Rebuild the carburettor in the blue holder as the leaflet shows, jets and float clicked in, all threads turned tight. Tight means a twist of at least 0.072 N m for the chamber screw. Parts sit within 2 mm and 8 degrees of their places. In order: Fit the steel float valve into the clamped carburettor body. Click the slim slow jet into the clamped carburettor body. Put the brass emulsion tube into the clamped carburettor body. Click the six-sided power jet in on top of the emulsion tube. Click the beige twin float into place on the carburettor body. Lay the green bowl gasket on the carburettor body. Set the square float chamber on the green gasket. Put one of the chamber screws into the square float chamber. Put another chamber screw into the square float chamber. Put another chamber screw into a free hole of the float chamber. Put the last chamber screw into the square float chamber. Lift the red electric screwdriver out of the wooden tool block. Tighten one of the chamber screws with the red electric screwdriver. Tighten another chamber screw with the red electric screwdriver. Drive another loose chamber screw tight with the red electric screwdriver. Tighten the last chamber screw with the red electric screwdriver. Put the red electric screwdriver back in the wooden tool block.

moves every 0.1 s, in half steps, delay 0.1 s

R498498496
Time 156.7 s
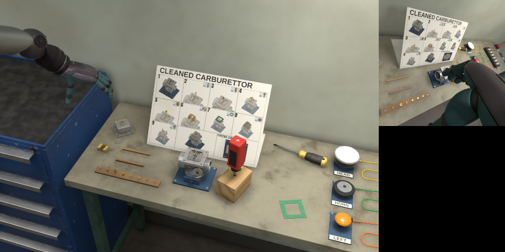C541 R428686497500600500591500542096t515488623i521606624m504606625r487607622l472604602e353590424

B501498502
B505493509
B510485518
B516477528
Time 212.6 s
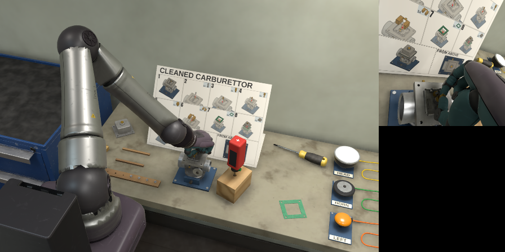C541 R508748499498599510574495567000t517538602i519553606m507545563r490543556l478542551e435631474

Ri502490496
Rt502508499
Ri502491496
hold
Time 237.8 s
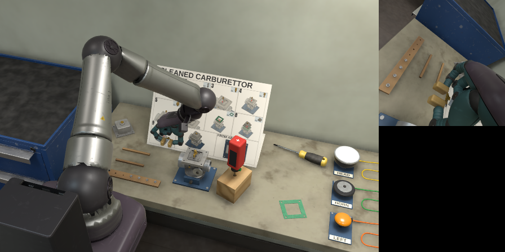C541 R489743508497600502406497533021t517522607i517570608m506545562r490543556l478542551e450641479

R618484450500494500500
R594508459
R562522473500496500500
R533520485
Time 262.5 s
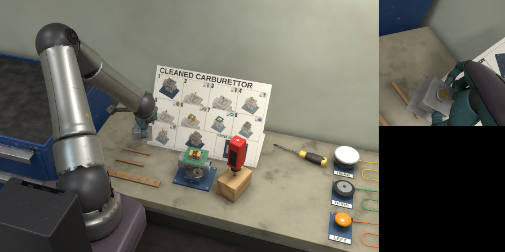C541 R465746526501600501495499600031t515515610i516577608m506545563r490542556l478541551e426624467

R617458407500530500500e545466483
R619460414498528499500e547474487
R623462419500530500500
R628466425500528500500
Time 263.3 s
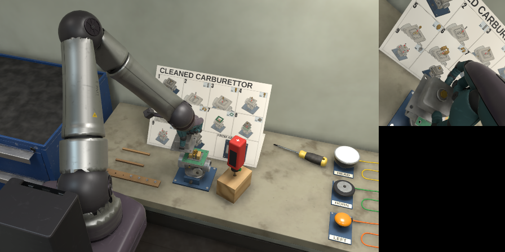C541 R503736502501600502526498596031t515515610i516577608m506545563r490543556l478541551e444618465

hold
R509500494
hold
hold
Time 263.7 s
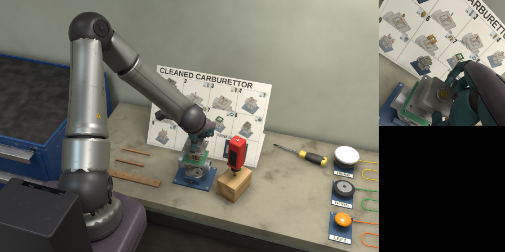C541 R508736500501600501530498595031t515515610i516577608m506545563r490543556l478541551e446619466

hold
R502508497496502502500
R504518495494502505500
R505530496494502505500
R504534498
R501534498
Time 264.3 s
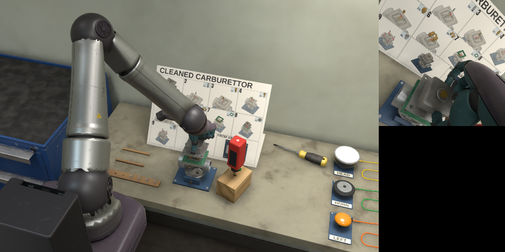C541 R509739499499600498531502595031t515515610i516577608m506545563r490543556l478541551e448621468

R500528497
R500520497
R500514497
R501510498
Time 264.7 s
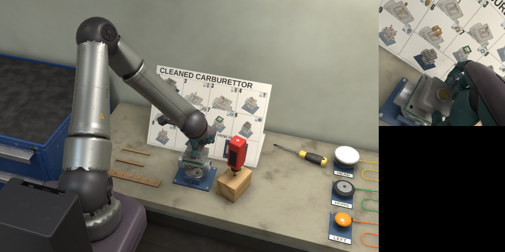C541 R508744499498600498531502595031t515515610i516577608m506545563r490543556l478541551e448625470

R501510498
hold
hold
hold
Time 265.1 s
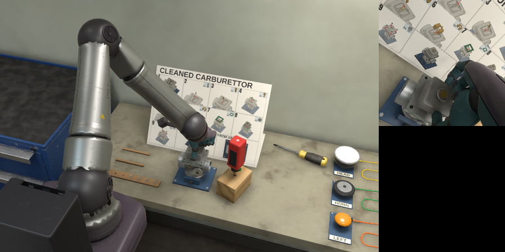C541 R508746499498600498531502595031t515515610i516577608m506545563r490543556l478541551e449626471

Rt500508498i501494499
Rt500503500i500498500
Rt500499502i500501500
Rt499497505i499503501
Rt499496509i499505505
R500498497i499505508m500499505r500498504l500500503
Rt500498502i500505507m500498507r500499503l500499503
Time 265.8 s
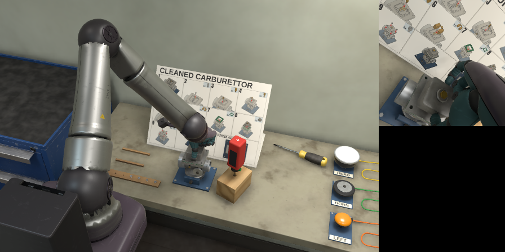C541 R509746499498600498531502595038t514510617i515582612m506545563r490543556l478541551e449626471

Rt500500497i500502503m500498507r500498506l501498506
Rm500500506r500499504
R501492498t500500498m500500504r500500504l500500503
R501482498m500500503r500500502l500500502
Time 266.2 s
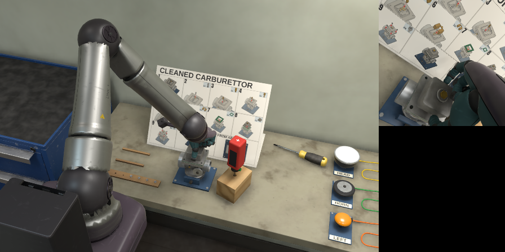C541 R508746499498600498531502595039t515510616i515585617m506543572r490541562l479539557e449625471

R501468498r500500502
R500462497t500499500r500500502e490472480
R500468497r500500502l500500501
Rr500499501
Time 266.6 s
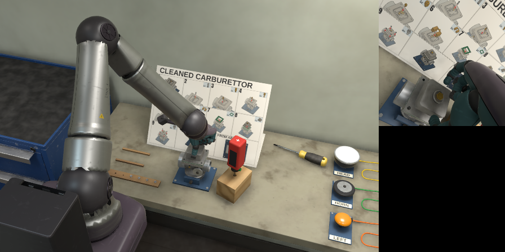C541 R509742499498600498531502595039t515510615i515585617m506543574r490541565l478539559e448622468

hold
hold
R501498498
hold
R492492497500498500500t502510492i502488491
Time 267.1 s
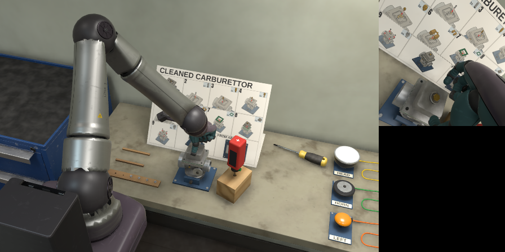C541 R508740499498600498531502595040t515509616i515585617m506543574r490540566l478539560e447621467

R478482496500496497500t502512491
R451482496501492496500t501510492i501491493
R419498496500490493500t501507497i501492498
R392520496500486493500t501509499i501489500e420502494
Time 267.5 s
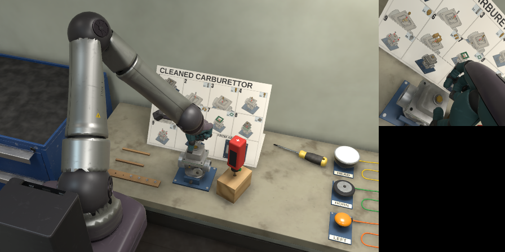C541 R503738499500600498528501596020t516522606i517571608m506543574r490540566l478539560e443618465

R378540495500486490500t501508500i501495500e403522504
R376552494500484490500t501507500i501495500e393540511
R377560492500484490500t500497500i501498499e387554512
R380566492501484491500t500502498i501491497m500500498r500500498l501500498
